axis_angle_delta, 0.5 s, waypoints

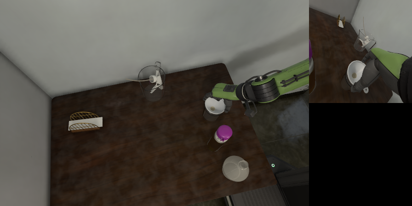R 362 -430 123, 7 0 -100, 71 -70 5, 56, tips 15 -2 125, 15 95 126, 7 43 69, -10 41 62. Camera 644 -120 898, -5 -43 -90, -98 20 -5

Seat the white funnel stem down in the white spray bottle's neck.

position: -0.8 4.7 9.4; rotation: -0.70 0.37 0.61 8.2; gripper: 4.2; thumb: 0.0 0.4 0.1; index: 0.0 -0.4 0.1; middle: 0.0 0.0 0.1; ring: 0.0 0.0 0.0
